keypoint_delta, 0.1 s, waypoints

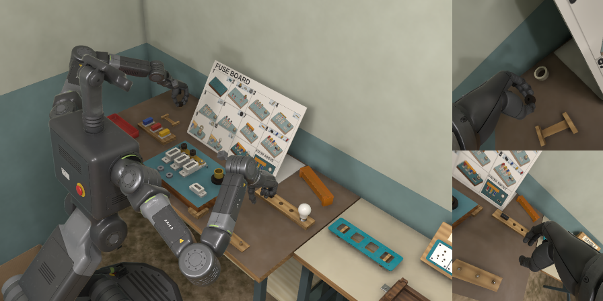R 118 1101 1159, 0 100 0, 74 0 67, 31, tips 15 24 124, 23 69 125, 6 70 125, -10 40 66, -22 39 60. L -197 1205 1889, 1 100 0, -73 1 -68, 17, tips 15 -30 124, 24 -61 125, 7 -63 125, -9 -40 58, -21 -40 53. Base. Camera 1272, 1 62 79, 100 -1 0

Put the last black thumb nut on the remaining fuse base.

R500500499498500497503500504t499500500m500501500r500500500l500500500 L449474437510500511488500490t501487496i499506498m500507498r499499498l500499499 B500500500
